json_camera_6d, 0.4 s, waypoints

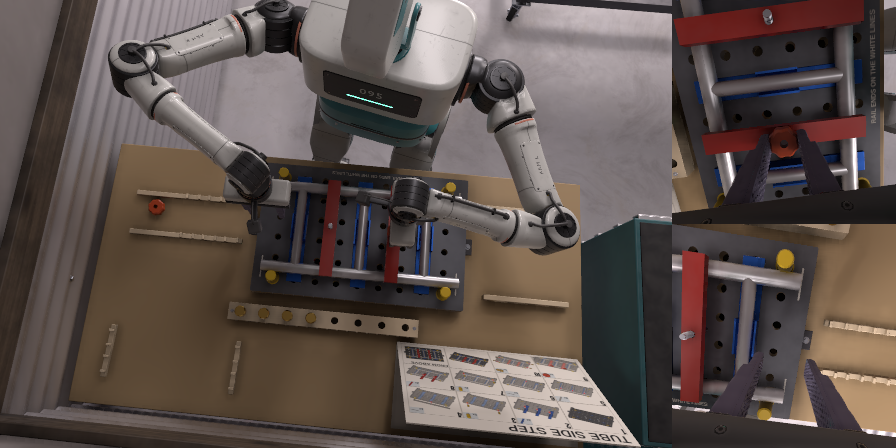R -155 -30 1205, 1 24 97, -99 -10 3, 55. L 136 15 1216, 1 24 97, 8 -97 24, 35. Base. Camera 2110, -1 -24 -97
{"right": {"position": [-0.155, -0.030, 1.205], "rotation": [-0.101, 0.967, -0.236, -0.995, -0.096, 0.030], "gripper": 0.055}, "left": {"position": [0.136, 0.015, 1.216], "rotation": [-0.997, -0.072, 0.023, 0.075, -0.968, 0.240], "gripper": 0.035}, "base": [0.000, 0.000, 0.000]}

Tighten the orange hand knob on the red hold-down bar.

{"right": {"position": [-0.154, -0.030, 1.204], "rotation": [-0.103, 0.966, -0.237, -0.995, -0.099, 0.029], "gripper": 0.054}, "left": {"position": [0.137, 0.015, 1.215], "rotation": [-0.997, -0.069, 0.022, 0.072, -0.968, 0.240], "gripper": 0.047}, "base": [0.000, 0.000, 0.000]}
